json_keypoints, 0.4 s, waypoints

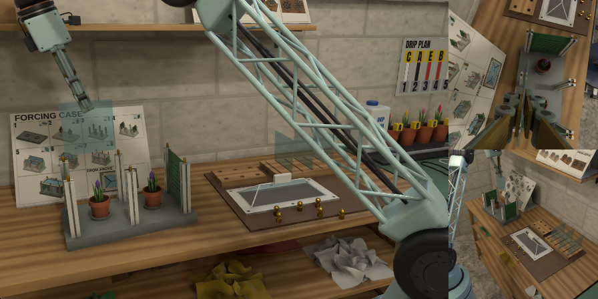R 909 -47 336, -19 -28 -94, -83 56 0, 2. Camera 74 658 550, 47 -83 -32, -87 -49 1
{"arm": {"points": [932.5, -13.2, 448.7, 918.6, -53.5, 335.9, 900.3, -41.2, 335.9]}}

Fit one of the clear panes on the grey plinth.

{"arm": {"points": [932.7, -13.3, 437.5, 917.9, -53.0, 324.7, 901.3, -41.8, 324.7]}}
